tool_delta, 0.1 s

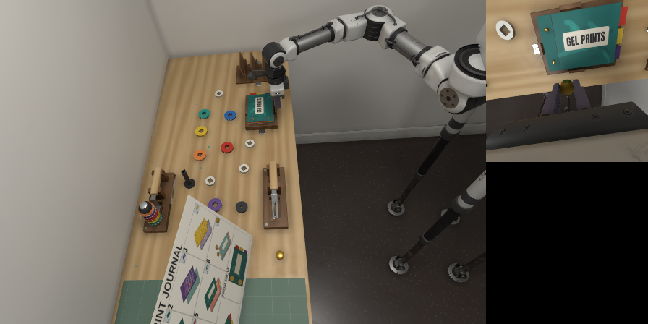R 26 909 866, 2 100 2, -7 -1 100, 25. Base. Camera 1008, -10 83 55, 99 12 0

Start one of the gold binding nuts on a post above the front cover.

R520483511500500496486 B500500500
